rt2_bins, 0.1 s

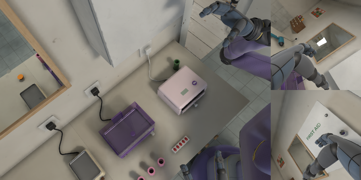R 403 -308 1521, 78 62 12, 55 -76 35, 83, tips 17 -11 104, 26 92 107, 7 92 107. L 429 23 1366, 43 -90 13, -90 -43 1, 83, tips 17 11 104, 26 -92 107, 7 -92 107. Camera 552 106 2011, 10 -41 -91, -99 -7 -8

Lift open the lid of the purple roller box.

0 128 128 121 128 128 128 0 128 128 128 128 128 128 128 128 128 128 128 121 128 128 128 0 128 128 128 128 128 128 128 128 128
